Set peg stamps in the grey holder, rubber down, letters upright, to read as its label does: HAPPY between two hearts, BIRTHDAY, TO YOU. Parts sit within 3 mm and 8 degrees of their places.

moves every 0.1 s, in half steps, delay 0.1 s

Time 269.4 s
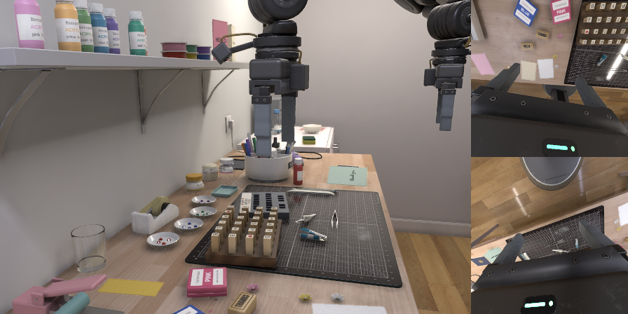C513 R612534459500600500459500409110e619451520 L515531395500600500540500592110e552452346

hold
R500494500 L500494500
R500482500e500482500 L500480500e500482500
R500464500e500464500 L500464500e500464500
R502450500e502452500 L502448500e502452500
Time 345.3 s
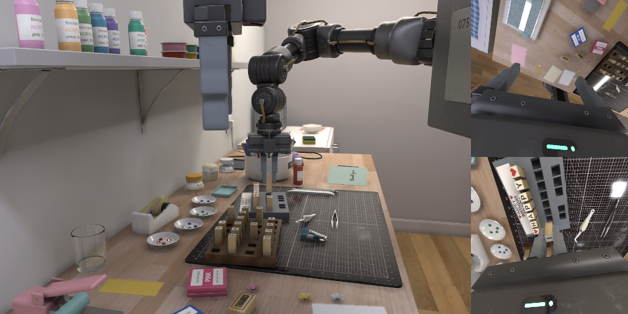C513 R521576502500600500600500493014e552481547 L495513343500600500502500600110e549435312

R500556498
R500546500
R500532500
R502520500500500500510
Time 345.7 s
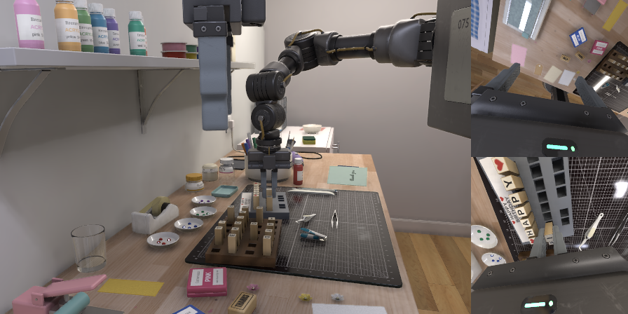C513 R521587502500600500600500493014e550488546 L495513343500600500502500600110e549435312

R500510500
hold
hold
hold
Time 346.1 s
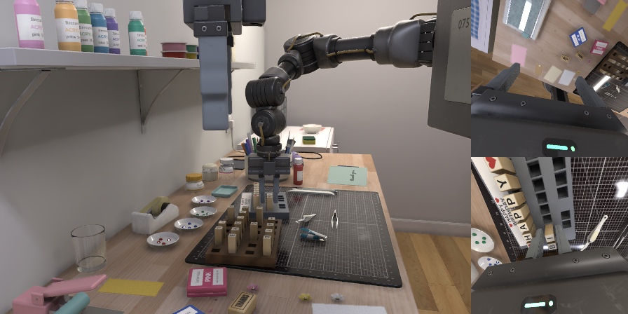C513 R521590502500600500600500493024e550490545 L495513343500600500502500600110e549435312

R500496500
R500490500
R500476500e500478502
R500464500500498500500
R498456496500480500500
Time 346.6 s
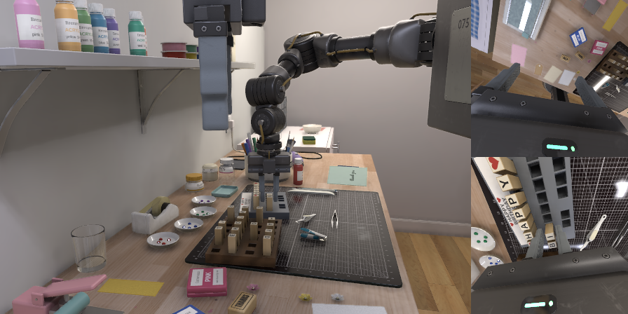C513 R521588502500600500600500493024e550488545 L495513343500600500502500600110e549435312

R494456492500458500500
R482462484500430500500
R473474475500408500500
R465484469500394500500e469476461
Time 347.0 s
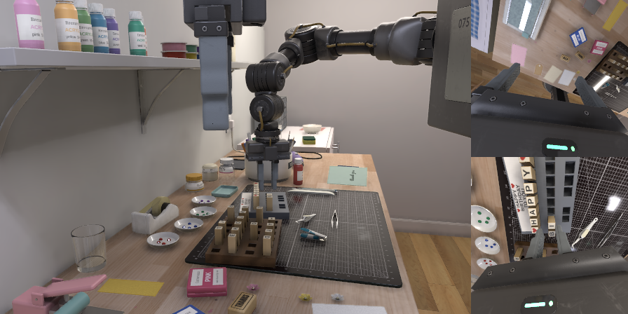C513 R519579500500600500598500521024e550482545 L495513343500600500502500600110e549434312

R463492467500392500500e467478457
R461496467500392502500e469484457
R463500467500392502500e471488459
R463500467500392500500e471490457
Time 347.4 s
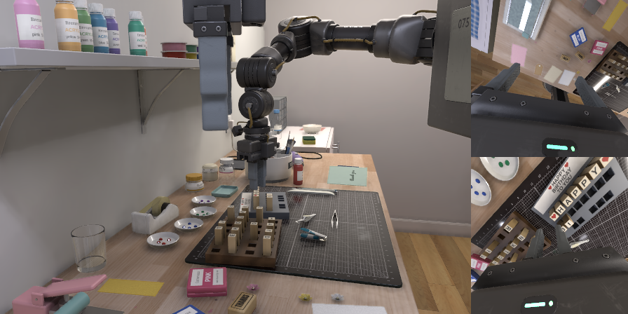C513 R511577494500600500557500582024e543478537 L495513343500600500502500600110e549435312

R461500467500390500500e471488453
R461500467500392500500e473484451
R461500465500392502500e475480449
R463502467500392502500
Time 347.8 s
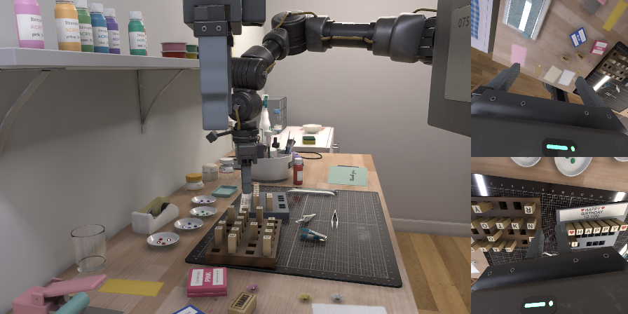C513 R504577487501600500485500599024e537476527 L495513343500600500502500600110e549434312

R465504469500390500500e479502456
R469508475498390500500e483506464
R476514479498394500500e487510474
R486516488500414502500e492520486
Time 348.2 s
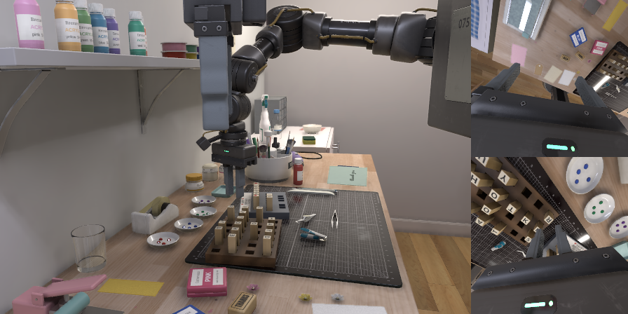C513 R497578480500600500421500561024e533475517 L495513343500600500502500600110e549434312

R494514492500438502500e496514494
R498510498500468500500
R500504500500488500500
hold
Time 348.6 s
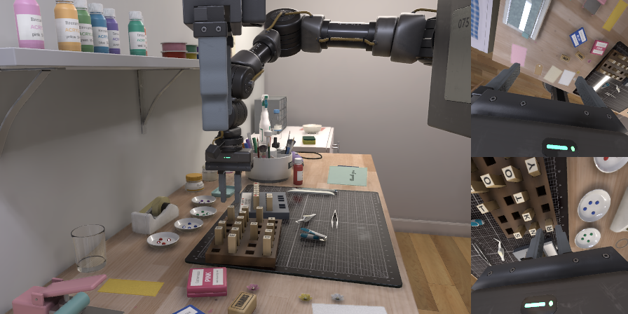C513 R495581479500600500402500519024e532477515 L495513343500600500502500600110e549435312

hold
hold
R500516502
R502532502
